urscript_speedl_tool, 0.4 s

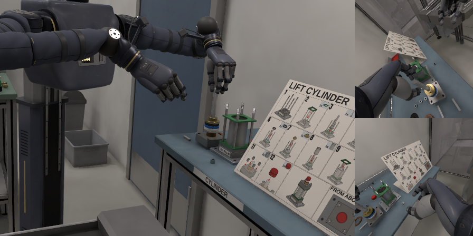R 16 222 1054, 48 71 52, 73 0 -68, 18, tips 15 24 124, 15 70 125, 6 43 74, -10 40 66, -21 39 59. L 147 236 1275, 4 100 -8, -45 9 89, 28, tips 15 -25 125, 23 -68 126, 6 -68 126, -10 -40 66, -22 -39 59. Base. Camera 427, 2 26 97, 100 -9 0

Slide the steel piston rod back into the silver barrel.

speedl(in_tool([0.000, 0.001, 0.000, 0.00, 0.00, 0.00]), a=5) # right
rq_move(207) # right
set_thumb([0.000, 0.000, 0.000]) # right
set_index([0.000, 0.000, 0.000]) # right
set_middle([0.000, 0.000, 0.000]) # right
set_ring([0.000, 0.000, 0.000]) # right
set_little([0.000, 0.000, 0.000]) # right
speedl(in_tool([0.001, -0.001, 0.009, 0.00, 0.00, 0.00]), a=5) # left
rq_move(201) # left
set_thumb([0.000, -0.016, 0.002]) # left
set_index([0.000, 0.017, 0.000]) # left
set_middle([0.002, 0.015, 0.000]) # left
set_ring([0.000, 0.000, 0.000]) # left
set_little([0.000, 0.000, 0.000]) # left
set_base([0.000, 0.000, 0.000])
